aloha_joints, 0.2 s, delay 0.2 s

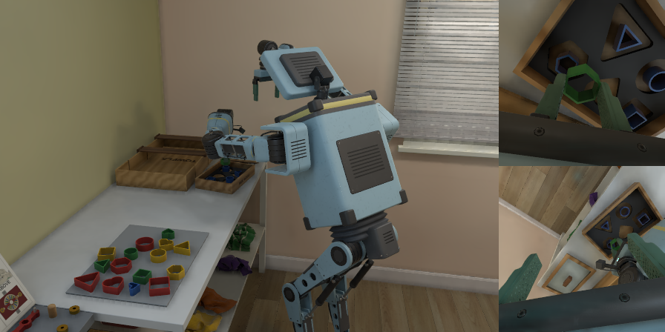R joints 146 3 -71 73 -67 116 -100, 432 20 411, 0 0 -100, 0 100 0, 110. L joints 106 18 -71 68 74 -100 107, 612 122 90, -1 0 -100, -86 51 1, 40. Torso joints 398. Base. Camera -1164 1330 841, 75 -57 -35, -60 -80 1
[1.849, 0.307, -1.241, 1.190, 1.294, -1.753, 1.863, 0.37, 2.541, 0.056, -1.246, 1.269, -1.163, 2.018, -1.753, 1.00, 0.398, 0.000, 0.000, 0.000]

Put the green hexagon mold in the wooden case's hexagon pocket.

[1.850, 0.226, -1.248, 1.047, 1.267, -1.709, 1.822, 0.31, 2.541, 0.056, -1.246, 1.270, -1.163, 2.018, -1.752, 1.00, 0.398, 0.000, 0.000, 0.000]
